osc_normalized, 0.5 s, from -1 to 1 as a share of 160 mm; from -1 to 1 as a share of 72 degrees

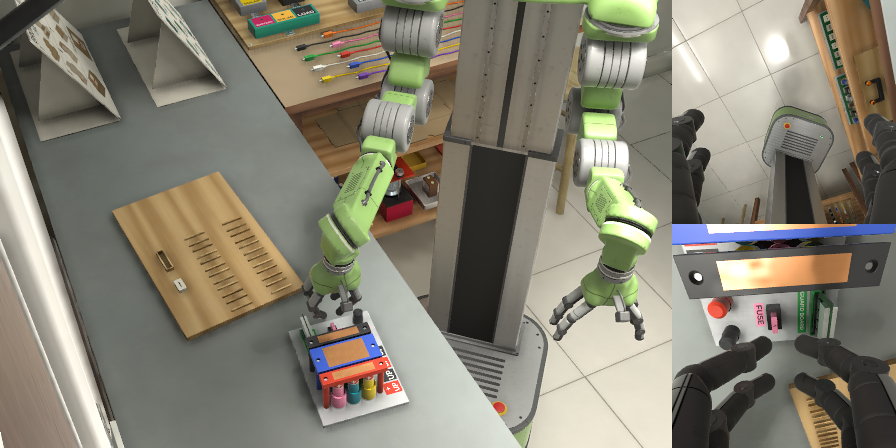R 544 -229 107, -12 -17 -98, 57 -82 7, 18, tips 18 -17 146, 18 17 147, -18 16 146, -18 -16 147. L 490 274 161, 0 0 -100, 31 -95 0, 126, tips 18 74 147, 18 -74 147, -18 -74 147, -18 74 147. Base. Camera 1603 145 1415, -68 -23 -70, -31 95 -1

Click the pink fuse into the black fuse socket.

[0.402, -0.025, 0.466, 0.000, 0.000, 0.000, -0.07, 0.000, -0.150, 0.001, 0.000, 0.151, 0.000, 0.000, 0.152, 0.000, 0.000, -0.152, 0.001, 0.003, 0.000, -0.001, 0.000, 0.000, 0.000, -1.00, 0.000, 0.000, 0.000, 0.000, 0.000, 0.000, 0.000, 0.000, 0.000, 0.000, 0.000, 0.000, 0.000, 0.000, 0.000]
